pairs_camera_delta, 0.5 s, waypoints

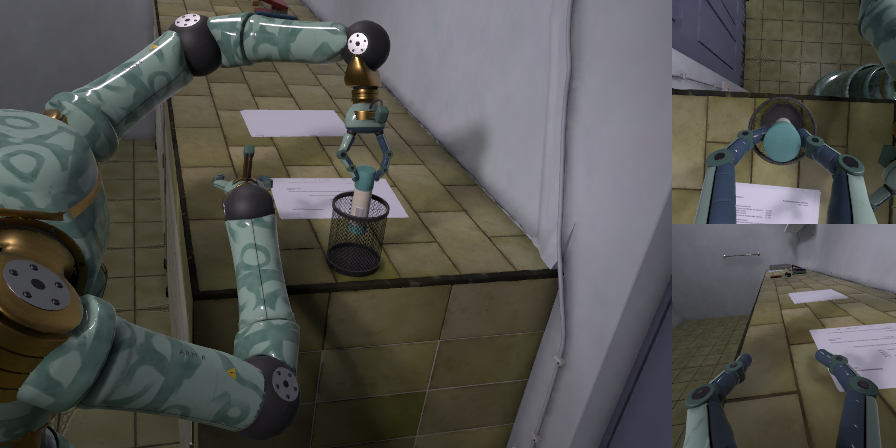R -143 -70 1016, -19 -30 93, 98 1 20, 49, tips 0 -30 96, 0 30 97. L 41 -68 919, 1 99 14, -96 4 -26, 19, tips 0 14 95, 0 -16 96. Camera 527, 11 -87 -48

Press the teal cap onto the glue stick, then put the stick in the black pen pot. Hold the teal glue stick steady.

R: position x=+0 y=+0 z=+0 thumb thumb_x=+0 thumb_y=+0 thumb_z=+0 index index_x=+0 index_y=+0 index_z=+0 | L: position x=-6 y=+44 z=+25 rotation rx=-0.1 ry=+0.0 rz=+0.0 grip=-15 thumb thumb_x=+0 thumb_y=-26 thumb_z=-16 index index_x=+0 index_y=+38 index_z=-30
